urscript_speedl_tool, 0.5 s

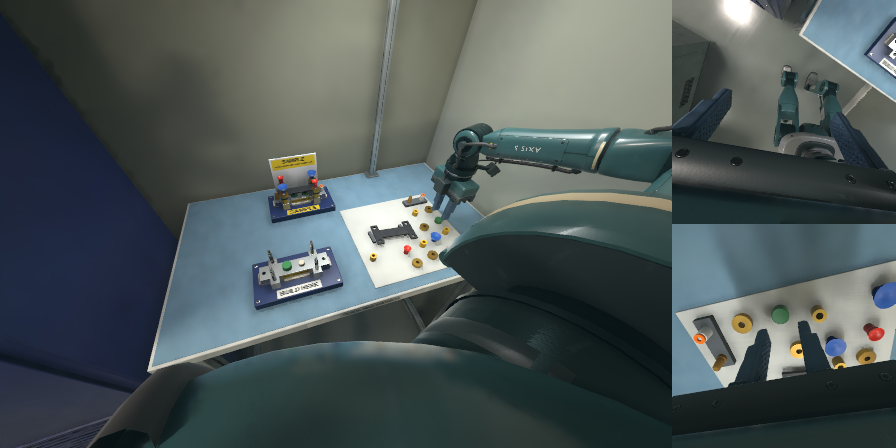R 299 430 473, 0 100 0, 29 0 -96, 32. L -332 142 20, 0 100 0, 82 0 57, 110. Base. Head -34 46. Camera 478, 0 71 70, 100 0 0

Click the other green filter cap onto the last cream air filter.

speedl(in_tool([0.016, -0.003, 0.002, 0.00, 0.00, 0.00]), a=5) # right
rq_move(181) # right
speedl(in_tool([0.000, 0.000, 0.000, 0.00, 0.00, 0.00]), a=5) # left
rq_move(0) # left
set_base([0.000, 0.000, 0.000])
set_head([0.00, 0.00])
